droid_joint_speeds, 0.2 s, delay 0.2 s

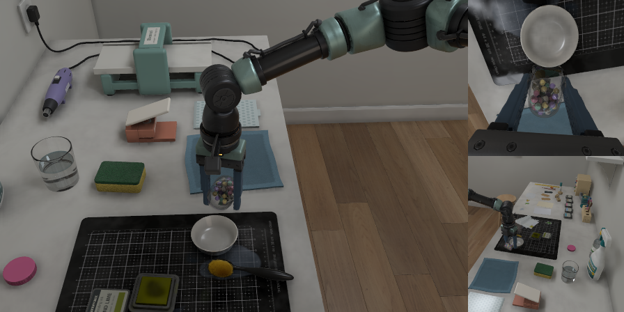R joints 18 83 -108 72 90 -70 116, 529 163 56, -2 3 -100, 87 50 0, 47. Torso joints 627. Camera 106 581 676, 52 -55 -65, -73 -68 -1

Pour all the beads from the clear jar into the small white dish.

[-0.42, 0.07, -0.28, 0.01, -0.38, -0.22, 0.58, 0.44, 0.003]
